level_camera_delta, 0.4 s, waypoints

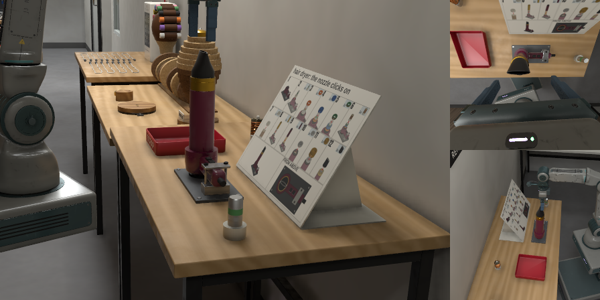R -49 121 1386, -1 100 -1, 36 -1 -93, 110. Base. Camera 471, 1 27 96, 100 -3 0

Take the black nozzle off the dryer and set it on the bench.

R518514532501507500500 B500500500
